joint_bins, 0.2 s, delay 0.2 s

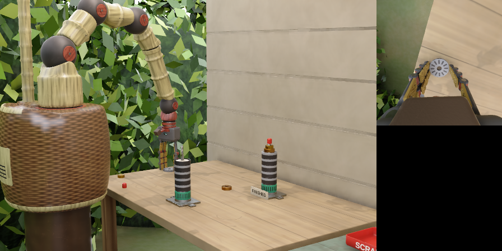R joints -17 46 41 70 1 23 -5, 594 178 22, -1 0 -100, 37 -93 0, 55. Torso joints 450. Base. Camera -653 -1913 581, 54 83 -15, 84 -54 -1

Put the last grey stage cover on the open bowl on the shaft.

129 124 129 131 128 128 127 99 128 128 128 128
